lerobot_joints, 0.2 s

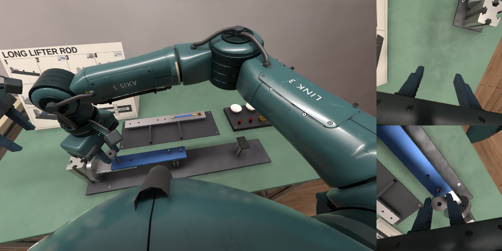R joints 95 -14 -95 82 -84 84 -150, 338 165 125, -1 0 -100, -90 43 1, 26. L joints 126 75 -123 110 -81 89 -57, 399 377 177, 1 0 -100, -100 0 -1, 57. Torso joints 421. Base. Head -10 50. Camera 105 -13 485, 63 -11 -77, -17 -99 0
{"right_j1.pos": 95.0, "right_j2.pos": -13.9, "right_j3.pos": -95.3, "right_j4.pos": 81.6, "right_j5.pos": -83.9, "right_j6.pos": 84.1, "right_j7.pos": -149.8, "right_grip.pos": 24, "left_j1.pos": 126.1, "left_j2.pos": 74.7, "left_j3.pos": -122.6, "left_j4.pos": 110.5, "left_j5.pos": -81.0, "left_j6.pos": 89.1, "left_j7.pos": -56.7, "left_grip.pos": 52, "t1.pos": 421.3, "forward.pos": 0.0, "left.pos": 0.0, "turn_left.pos": 0.0, "pan.pos": -9.9, "tilt.pos": 50.0}

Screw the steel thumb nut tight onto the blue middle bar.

{"right_j1.pos": 96.2, "right_j2.pos": -13.2, "right_j3.pos": -96.1, "right_j4.pos": 83.2, "right_j5.pos": -82.7, "right_j6.pos": 83.1, "right_j7.pos": -149.1, "right_grip.pos": 0, "left_j1.pos": 126.2, "left_j2.pos": 74.7, "left_j3.pos": -122.5, "left_j4.pos": 110.5, "left_j5.pos": -80.9, "left_j6.pos": 89.2, "left_j7.pos": -56.7, "left_grip.pos": 52, "t1.pos": 420.2, "forward.pos": -0.2, "left.pos": 0.0, "turn_left.pos": 0.0, "pan.pos": -9.9, "tilt.pos": 50.0}
